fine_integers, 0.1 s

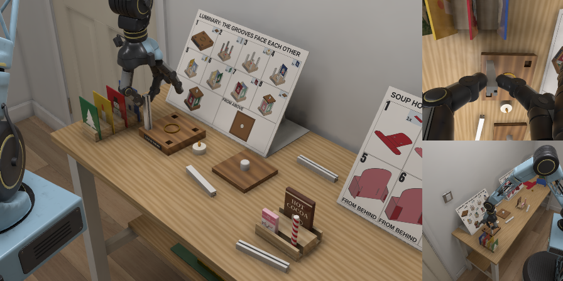R 651 147 127, 5 -2 -100, 96 -26 5, 11, tips 0 -20 175, 30 105 172, 0 15 177, -30 95 176. Camera -317 -746 875, 68 47 -57, 57 -82 -1
65100,14699,12657,24570,18850,500,1099,0,-1957,17529,3034,10487,17235,0,1472,17738,-3034,9521,17609

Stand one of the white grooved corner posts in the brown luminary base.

65068,14621,12540,24573,18846,487,1225,0,-2051,17529,3034,10224,17333,0,1572,17738,-3034,9511,17617
